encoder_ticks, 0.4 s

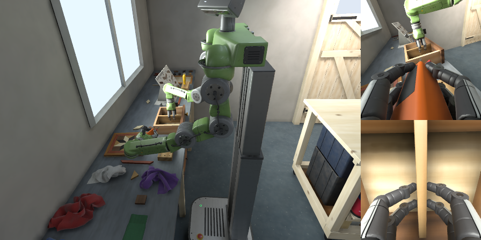R joints 39 -22 73 38 33 -109 84, 379 -450 878, -3 -2 -100, 3 -100 2, 13, tips 18 -13 145, 18 16 146, -18 16 146, -18 -13 146. L joints -4 -11 63 23 112 -112 8, 450 -70 992, -16 -96 -24, -95 22 -21, 15, tips 21 14 144, 18 -17 145, -18 -19 145, -18 19 145. Torso joints 822. Base. Camera 119 989 1729, 12 -85 -51, -99 -11 -5
2492,1794,2875,2485,2424,809,3004,13,18,-13,145,18,16,146,-18,16,146,-18,-13,146,2004,1927,2760,2314,3317,771,2140,15,21,14,144,18,-17,145,-18,-19,145,-18,19,145,822,0,0,2048

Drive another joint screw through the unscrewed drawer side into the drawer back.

2490,1764,2948,2491,2461,738,3042,35,18,-26,146,18,26,146,-18,26,146,-18,-26,146,1939,1891,2895,2384,3173,624,2187,1,19,-16,125,17,28,112,-19,28,111,-19,-29,111,822,0,0,2048
